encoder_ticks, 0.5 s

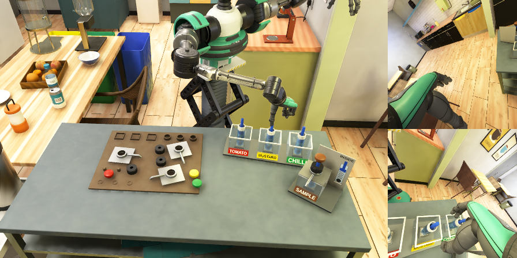R joints 99 47 -100 76 130 -70 -69, 529 -180 205, 0 0 -100, -1 100 0, 68, tips 15 6 124, 23 91 126, 6 88 125, -10 40 65, -21 39 59. L joints 112 86 -63 108 92 -100 22, 381 399 465, 0 0 -100, -100 0 0, 96, tips 15 12 123, 21 -106 124, 4 -106 125, -13 -107 122, -28 -104 102. Torso joints 337. Base. Camera 1083 -1080 985, -59 49 -64, 65 76 -1
3173,2582,912,2913,3523,1250,1262,68,15,6,124,23,91,126,6,88,125,-10,40,65,-21,39,59,3319,3025,1335,3281,3095,914,2304,96,15,12,123,21,-106,124,4,-106,125,-13,-107,122,-28,-104,102,337,0,0,2048

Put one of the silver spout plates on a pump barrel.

3171,2834,918,3109,3510,1171,1159,67,15,6,124,23,88,125,6,88,125,-10,40,67,-21,39,59,3316,3028,1333,3285,3094,918,2304,96,15,12,123,21,-106,124,4,-106,125,-13,-107,122,-28,-104,102,339,0,0,2048
